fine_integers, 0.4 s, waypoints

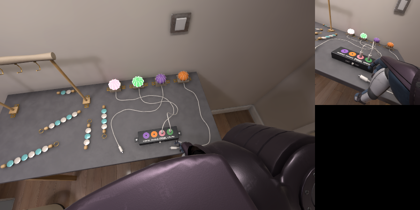R 184 -158 855, 19 38 -90, 94 -34 6, 48, tips 13 -2 104, 13 81 104, 5 37 63, -8 34 56, -18 33 50. Base. Head -24 62. Camera 107 -29 1531, 44 -19 -88, -40 -91 0
18365,-15821,85532,-23451,-16710,-5757,4801,1300,-167,10354,1256,8100,10425,469,3687,6254,-840,3370,5569,-1771,3317,4958,0,0,0,-4166,10748

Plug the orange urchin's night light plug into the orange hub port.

18572,-15928,81180,-23616,-15591,-5668,4747,1312,-91,10276,1280,8101,10425,467,3688,6264,-842,3369,5569,-1795,3320,4940,-1,18,0,-4166,10746
